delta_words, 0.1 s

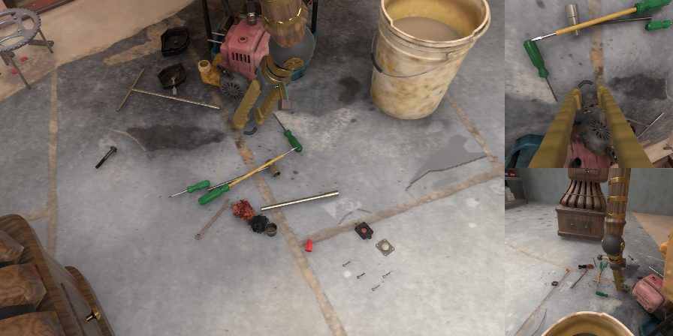R -52 930 784, -32 93 19, -89 -22 -39, 35. Camera 983, -4 83 56, 100 5 0

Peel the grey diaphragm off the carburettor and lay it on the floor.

R right 1 up 10 near 5 tipaway 0 close 3
